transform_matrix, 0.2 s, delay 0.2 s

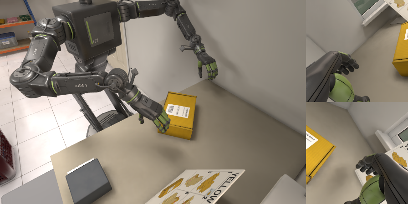R 622 -206 976, 8 3 -100, 92 37 8, 80, tips 14 -1 124, 21 95 125, 4 94 126, -12 94 122, -27 96 107. L 624 274 942, 35 -21 -91, -80 45 -41, 66, tips 15 -6 124, 21 -87 125, 4 -88 125, -13 -88 122, -27 -90 109. Base. Camera 872 -531 1460, -46 58 -67, 79 62 0
right matrix: -0.375 0.924 0.077 0.622 0.927 0.375 0.026 -0.206 -0.005 0.081 -0.997 0.976; gripper: 0.080; thumb: 0.014 -0.001 0.124; index: 0.021 0.095 0.125; middle: 0.004 0.094 0.126; ring: -0.012 0.094 0.122; little: -0.027 0.096 0.107
left matrix: -0.491 -0.797 0.350 0.624 -0.871 0.446 -0.207 0.274 0.009 -0.407 -0.913 0.942; gripper: 0.066; thumb: 0.015 -0.006 0.124; index: 0.021 -0.087 0.125; middle: 0.004 -0.088 0.125; ring: -0.013 -0.088 0.122; little: -0.027 -0.090 0.109
base: 0.000 0.000 0.000

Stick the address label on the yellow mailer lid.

right matrix: -0.375 0.924 0.076 0.622 0.927 0.374 0.025 -0.204 -0.006 0.080 -0.997 0.975; gripper: 0.079; index: 0.021 0.094 0.125; middle: 0.004 0.093 0.126
left matrix: -0.491 -0.797 0.351 0.624 -0.871 0.445 -0.208 0.274 0.009 -0.408 -0.913 0.941
